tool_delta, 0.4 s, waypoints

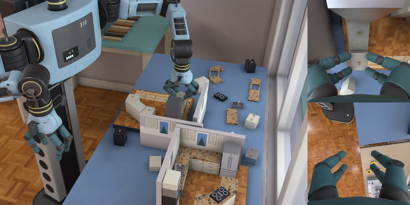R -288 667 703, 0 100 0, 92 0 -40, 56, tips 19 -36 131, 19 36 131, -19 36 131, -19 -36 131. L 107 813 1157, 1 100 0, -96 1 29, 27, tips 19 21 109, 19 -22 110, -19 -22 110, -19 21 109. Base. Camera 894, 0 59 81, 100 0 0

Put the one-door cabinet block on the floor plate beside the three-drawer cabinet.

R500500500500500500501t500500500i500500500m500500500r500499500 L500500511500500501485t500494497i500510495m500510494r500490495
